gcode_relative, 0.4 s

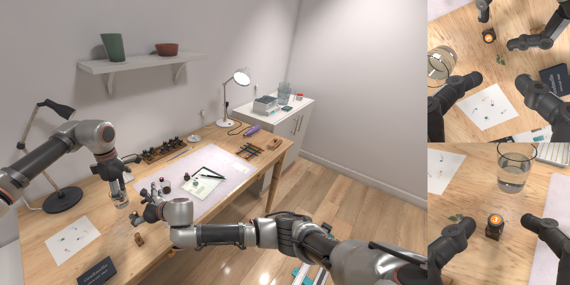R 670 23 834, 70 55 -46, 66 -74 14, 46, tips 0 -33 145, 23 103 129, 0 30 146, -23 103 129. L 678 59 935, -2 -3 -100, -99 12 1, 33, tips 0 26 145, 23 -101 131, 0 -24 147, -23 -101 131. Base. Camera 131 -38 1423, 76 -36 -53, -43 -90 0

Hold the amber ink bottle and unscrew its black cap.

T1 G91 G1 X2.9 Y5.4 Z-12.0 A0.0 B0.0 C0.0 S45.8
T2 G91 G1 X11.7 Y-9.2 Z-30.3 A1.2 B-0.5 C-0.4 S33.1
